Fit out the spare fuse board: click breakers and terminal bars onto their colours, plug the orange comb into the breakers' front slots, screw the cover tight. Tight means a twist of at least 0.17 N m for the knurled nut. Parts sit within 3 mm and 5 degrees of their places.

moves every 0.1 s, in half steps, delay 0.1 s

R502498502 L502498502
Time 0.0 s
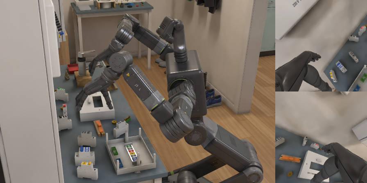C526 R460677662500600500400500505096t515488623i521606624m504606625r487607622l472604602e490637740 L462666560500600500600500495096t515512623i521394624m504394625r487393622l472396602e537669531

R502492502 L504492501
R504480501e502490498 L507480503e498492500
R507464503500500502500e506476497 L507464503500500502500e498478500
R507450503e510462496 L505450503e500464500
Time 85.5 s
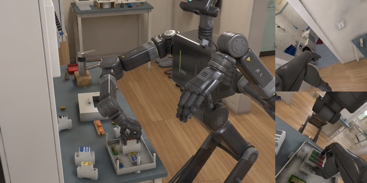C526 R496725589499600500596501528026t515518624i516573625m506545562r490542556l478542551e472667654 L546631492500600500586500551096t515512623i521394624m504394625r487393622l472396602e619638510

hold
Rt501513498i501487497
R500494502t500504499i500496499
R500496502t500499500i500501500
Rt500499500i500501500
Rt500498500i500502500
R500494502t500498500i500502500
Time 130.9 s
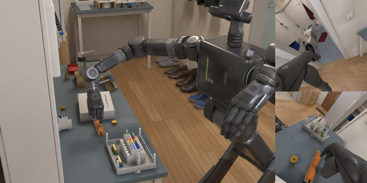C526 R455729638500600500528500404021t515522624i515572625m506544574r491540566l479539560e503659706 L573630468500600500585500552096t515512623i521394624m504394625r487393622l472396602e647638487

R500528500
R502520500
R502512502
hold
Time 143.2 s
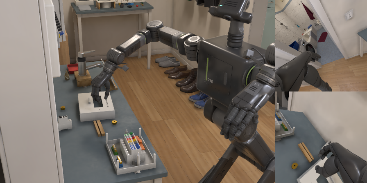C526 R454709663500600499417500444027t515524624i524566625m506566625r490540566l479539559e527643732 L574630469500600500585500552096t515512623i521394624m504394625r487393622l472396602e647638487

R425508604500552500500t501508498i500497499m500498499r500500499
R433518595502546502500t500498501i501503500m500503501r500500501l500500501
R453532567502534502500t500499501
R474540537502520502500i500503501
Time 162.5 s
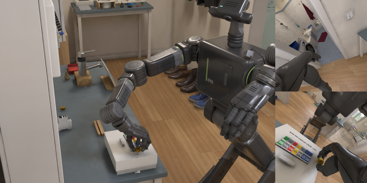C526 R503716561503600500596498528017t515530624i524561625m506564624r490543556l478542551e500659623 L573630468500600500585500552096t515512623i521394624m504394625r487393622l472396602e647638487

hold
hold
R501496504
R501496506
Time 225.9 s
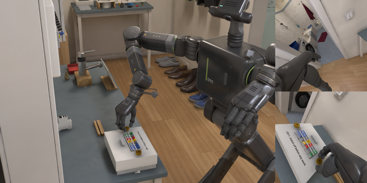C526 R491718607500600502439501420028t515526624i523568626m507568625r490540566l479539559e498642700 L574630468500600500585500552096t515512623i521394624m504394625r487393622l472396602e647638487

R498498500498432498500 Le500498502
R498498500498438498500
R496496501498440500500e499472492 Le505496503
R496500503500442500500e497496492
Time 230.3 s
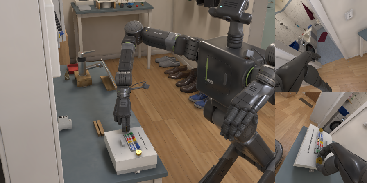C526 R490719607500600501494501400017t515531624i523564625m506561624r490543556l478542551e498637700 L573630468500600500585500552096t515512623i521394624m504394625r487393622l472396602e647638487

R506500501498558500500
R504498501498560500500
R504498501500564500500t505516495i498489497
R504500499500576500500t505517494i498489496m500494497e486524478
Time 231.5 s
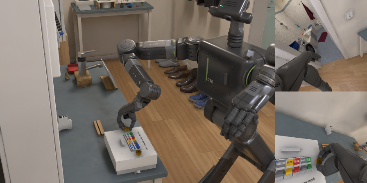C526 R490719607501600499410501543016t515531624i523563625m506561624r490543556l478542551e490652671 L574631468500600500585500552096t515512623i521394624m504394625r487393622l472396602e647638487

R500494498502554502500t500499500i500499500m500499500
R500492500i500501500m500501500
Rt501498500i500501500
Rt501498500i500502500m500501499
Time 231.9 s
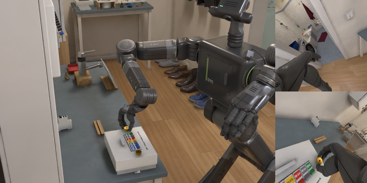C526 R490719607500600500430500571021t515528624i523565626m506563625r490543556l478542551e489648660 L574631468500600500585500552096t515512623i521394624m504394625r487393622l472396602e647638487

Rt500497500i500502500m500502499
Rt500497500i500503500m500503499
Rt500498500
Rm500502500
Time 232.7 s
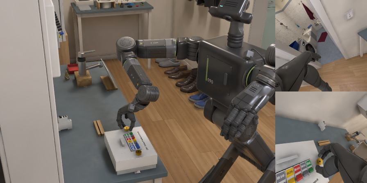C526 R490718606501600500407500536027t515525624i524568626m506567625r490542558l478541553e489644667 L573631468500600501585500552096t515512623i521394624m504394625r487393622l472396602e647638487

R503498506500376500500m501501500r500499506l501499505
R502498502500374500500m501501500e526474617
R500500502500376500500r500501503l500500503
R500498502498382500500r500500502e535476599
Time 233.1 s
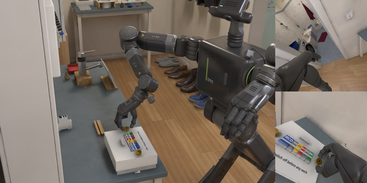C526 R490718607500600501413501452028t515525624i524568626m507568625r490541564l479539558e493638689 L574631468500600500585500552096t515512623i521394624m504394625r487393622l472396602e647638487

R501498504498394498500r500500502l500500502
R498498502498414498500
R498498500498432498500
R498500500500440500500e502452486
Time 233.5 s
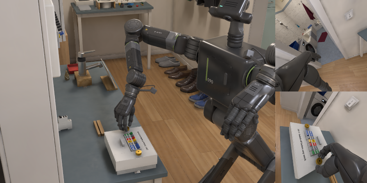C526 R490718607500600501454501411028t515525624i524568626m507568625r490541565l479539559e498634698 L574630468500600500585500552096t515512623i521394624m504394625r487393622l472396602e647638487

R498500500500444500500
R496498501500452500500e497452468
R496496501498458500500e498488490
R500500502500462500500
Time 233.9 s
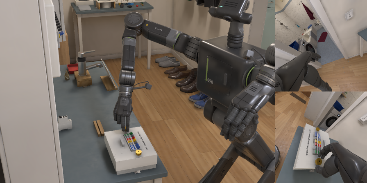C526 R490718607500600501492501400028t515525624i524568626m507568625r490541566l479539560e497624694 L574631468500600500585500552096t515512623i521394624m504394625r487393622l472396602e647638487

R500500502500462500500e498554521
R500498502500460500500
R501498504498462500500e499556518
R500500502500450500500e496558503
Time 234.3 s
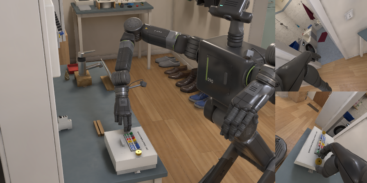C526 R490718607500600501518501402028t515525624i524568626m507568625r490541566l479539560e497634697 L574631468500600500585500552096t515512623i521394624m504394625r487393622l472396602e648638487

R500500502500428500500e490570488
R500498500500408500500
R500500500500392498500
R500498498500382500500
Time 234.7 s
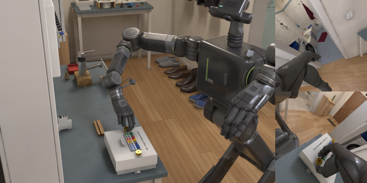C526 R490718607500600501570501429028t515525624i524568626m507568625r490541566l479539560e494645690 L574630468500600500585500552096t515512623i521394624m504394625r487393622l472396602e647638487

R500498500500374500500e471510393
R500498500500374500500
R500496500500376500500e485494393
R500500502500374502500e492484398
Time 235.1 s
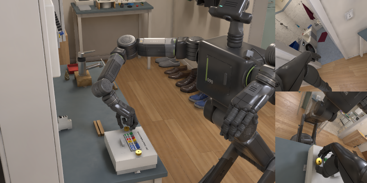C526 R490718606501600499600499508028t515525624i524568626m507568625r490541566l479539560e489647669 L573631468500600500585500552096t515512623i521394624m504394625r487393622l472396602e647638487

R498500502500374502500
R499504504502374502500t500501500i500499500m500499500e502482420
R498506502501374504500t500504499i500497499m500498499
R498504502501380504500t500501500i500498500m500498500e504478455
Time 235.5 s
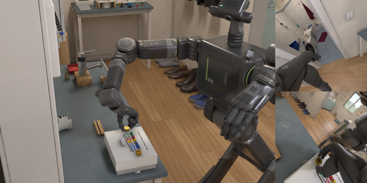C526 R490719606501600499566500575027t515526624i524568626m507568625r490541566l479539560e489645657 L573631468500600501585500552096t515512623i521394624m504394625r487393622l472396602e648638487

R498504502500418502500t500503500i500496500m500496500
Rt500502501
Rt500503501
Rt500504499i500497499m500498499l500500499
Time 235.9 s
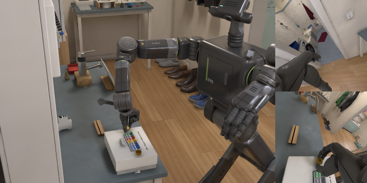C526 R490719606500600500525500597021t515528624i524565626m507565625r490541566l479539560e489642651 L574631468500600500585500552096t515512623i521394624m504394625r487393622l472396602e647638487

Rt501512496i499494498m499495497r500500497l500500497
R500498502500504500500t502519493i499490497m499491496l501500497
R500498502500544500500
R501498504500590500500t502519494i498488497m500490497r500500497l501501498e497516527
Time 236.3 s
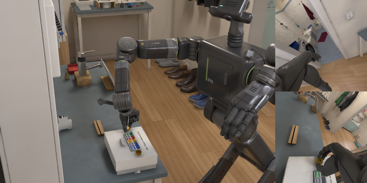C526 R490719606500600500535500594017t515531623i524563625m506563624r491541563l479539557e489643651 L574631468500600500585500552096t515512623i521394624m504394625r487393622l472396602e647638487

R501498504500618500500t501513496i498491497m500493498l501500498
R501498504500622500500t502512497i498492498r499500497l500500498e498510557
R501498504498624500500m500494498r499500497l500500498
R501498504498626500500l500500498
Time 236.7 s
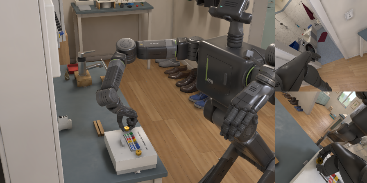C526 R490719607500600500589500546017t514531624i524563625m506563625r490540560l479540555e489646658 L573630468500600500585500552096t515512623i521394624m504394625r487393622l472396602e647638487

R501500504500624500500t503514496r500501497l500501498e507504598
R500498502500624500500t503517494i498491497m500493497l500501498
R500498502500626500500t503519494i498490497m500492497e520490606
R501498504498624500500t503520493m500491497r500501499l500501499
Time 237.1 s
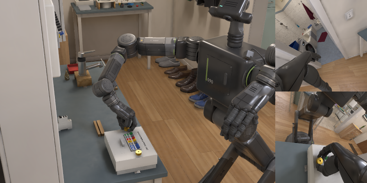C526 R490719607500600501587501452017t515531624i524562625m506562624r490541557l478541552e491646683 L573631468500600500585500552096t515512623i521394624m504394625r487393622l472396602e647638487

R500498502498612500500t503518494i499491497m500492497l500501499
R502498502498600500500t503520493i498489496r500501499e528480570
R500500502500588502500m499491496r500501499
R500500502500576502500t504519493e513458526
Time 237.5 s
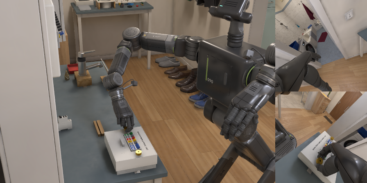C526 R490719607500600501533501406016t514531624i524562625m506563625r490542556l478542551e497642697 L574630468500600500585500552096t515512623i521394624m504394625r487393622l472396602e648638487

R500500500500564500500i498490497
R500498502500556500500t504517494i498491497m500492497
R502498502500554500500t504520493i498490496e509500515 Le500498498
R502500502500558500500t503513496i499492497m500495498e510530521 Le500500498
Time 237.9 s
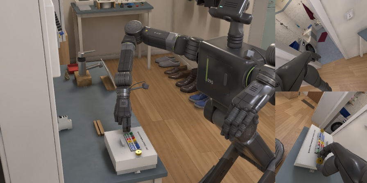C526 R490720607500600501493501400017t514531623i523562625m506562625r490543556l478542551e498637700 L574630468500600500585500552096t515512623i521394624m504394625r487393622l472396602e647639487

R500500502500564500500t503515495m500493497
R500500502500568500500t504517494i499491497m500492497
R500500500500570500500t504519494i498489497m500490497
R500498500500584500500
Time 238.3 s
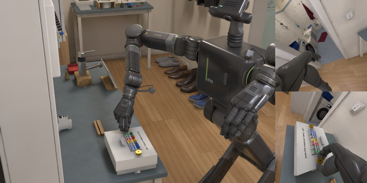C526 R490720607500600501455501411016t514531623i524563625m506563625r490543556l478542551e499642702 L574630468500600500585500552096t515512623i521394624m504394625r487393622l472396602e647639487

R500498500500600500500
R500500500500612500500i498489496m500491496e466530419
R500500500500620500500
R500500500502624502500e465530378
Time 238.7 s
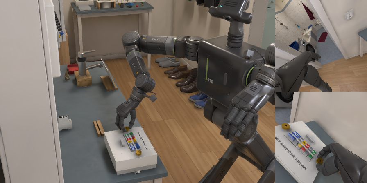C526 R490720607501600499404501470016t515531624i524562625m506562625r490543556l478542551e493650689 L574630468500600500585500552096t515512623i521394624m504394625r487393622l472396602e647639487

R500500500502626500500t503518494i498491497m500493497
R500500500504626499500e484524383
R500500502504626497500t503519494m500492497e488486386
R500496502504596499500t502509498i499495499m500496499e491460414
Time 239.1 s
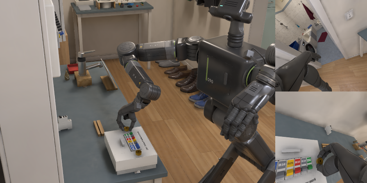C526 R490720607501600499416501554016t514531624i523562625m506562625r490543556l478542551e489653666 L574631468500600500585500552096t515512623i521394624m504394625r487393622l472396602e647638487

R500494502502550500500t500499500i501500500m500499500e496462452
R500494502502514500500i500501500m500501500
Rt501498500i500502500
Rt501498500i500502500m500502500
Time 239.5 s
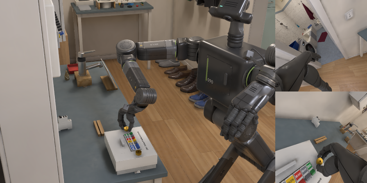C526 R490719606500600500430500571020t514529624i524563625m506564625r490543556l478542551e489648660 L573631468500600500585500552096t515512623i521394624m504394625r487393622l472396602e647639487

Rt501497500i500503500m500503500
Rt500498500
R500498502500490500500i500502500r500499501l500499501
R501494504500448500500t500499500i500502500m500501500r500497503
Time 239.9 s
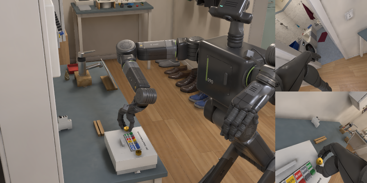C526 R490719606500600500428500569026t514526624i524566625m506567625r490542556l478542551e489648660 L574631468500600500585500552096t515512623i521394624m504394625r487393622l472396602e647639487

R501490504500404500500m500501500r500498506l501498505e500464559
R503492504500380498500l501499503e504458584
R503496504500374500500m500501500l501499506e512464603
R503498504500374500500r500500502
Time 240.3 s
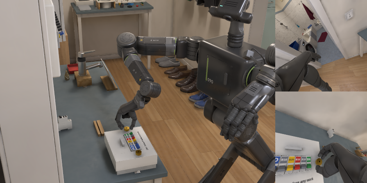C526 R490718606501600501400501502027t514525624i524568625m506568625r490540562l479540555e490641675 L574631468500600500585500552096t515512623i521394624m504394625r487393622l472396602e647639487

R501498504498376500500r500500502l500499504e533476620
R500498502498378498500r500500502l500500502
R500498502498384498500r500500502l500500501
R498498502498404500500r500500502e527472550
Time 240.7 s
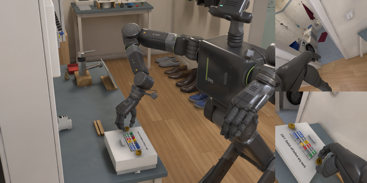C526 R491718607501600501433502426028t514525624i524568625m506568625r490540564l478539559e496637696 L574630468500600500585500552096t515512623i521394624m504394625r487393622l472396602e647638487

R496498503498426500500r500500502
R498498500500436498500
R500498500500440498500
R498498500498446500500e496446466
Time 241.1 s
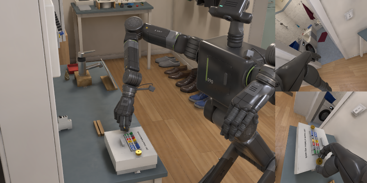C526 R491718607501600501471501404028t514525624i524568625m506568625r490540566l479539559e498631698 L574630468500600500585500552096t515512623i521394624m504394625r487393622l472396602e647639487

R496498501498456502500e497478480
R496498501500462500500e498516502
R500500502500462500500 Le502498502
R500500502500462500500e498558521
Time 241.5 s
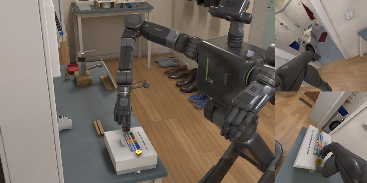C526 R490718607500600501504501400028t514525624i524568625m506568625r490540566l479539559e497628695 L574631468500600501585499552096t515512623i521394624m504394625r487393622l472396602e647639487

R500496502500462500500
R501502504500454500500e497560509
R500500502500432500500e493572495
R500500502500410498500
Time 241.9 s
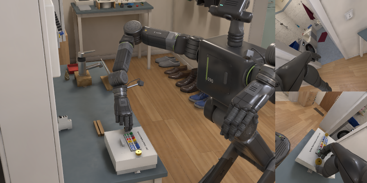C526 R490718607499600501530501405028t514525624i524568625m506568625r490540566l479539559e497636697 L574631468500600500585500552096t515512623i521394624m504394625r487393622l472396602e648638487

R498494500498394498500
R500500500500382500500
R500498498500376500500e470510396
R502498498500374500500
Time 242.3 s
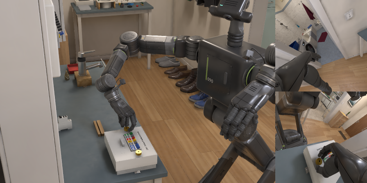C526 R490718607500600500587500451028t514525624i524568625m506568625r490540566l479539559e493646687 L573631468500600500585500552096t515512623i521394624m504394625r487393622l472396602e648638487

R500498500500372502500e483498389
R500496502500372502500e489486392
R498500502500374502500e497476403
R499504504502374502500i500499500m500499500
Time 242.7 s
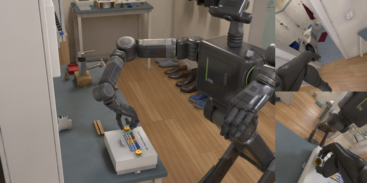C526 R490718606501600499589500546028t514525624i524568625m506568625r490540566l479539559e489645661 L573631468500600500585500552096t515512623i521394624m504394625r487393622l472396602e647638487

R498504502501374504500t501503500m500498500
R499508504500376502500t501499500m500499500e504484453
R498504502500410502500t500504500i500496500m500496500
R498500502500456502500t500501500i500499500m500499500
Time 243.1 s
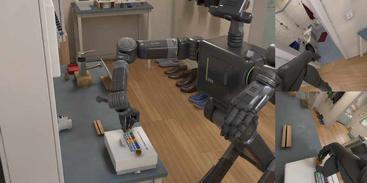C526 R490720606501600500529500596025t515526624i524566625m506567625r490540566l479539559e489642651 L574631468500600500585500552096t515512623i521394624m504394625r487393622l472396602e647638487

Rt501509498i499496499m500496498r500500498l500500499
Rt502517496i499492498m500492497r500500497l501500497
Rt502521493i498489497m500490496
R502498502500502500500r500500497
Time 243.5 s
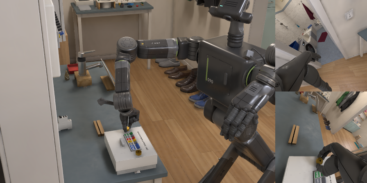C526 R490720606500600499525501597017t515531623i524563625m506563624r490540563l479539557e489642651 L573631468500600500585500552096t515512623i521394624m504394625r487393622l472396602e647638487

R501498504500536500500t502519494i498490497m500490497r500500497l501500498
R501500504500582500500l500500498e497514519
R501500504500614500500r500500497l500500498
R501500504500622500500t502520493i499490497r500500497l500500498e497514553
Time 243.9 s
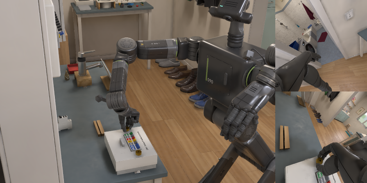C526 R490720606500600500557500582017t515531624i523563625m506562625r490540561l479539555e489643653 L574631468500600500585500552096t515512623i521394624m504394625r487393622l472396602e647638487

R501500504500626500500
R503500504498628500500r500501498l500501498
R503500504498628500500e505506601
R503500504498626500500
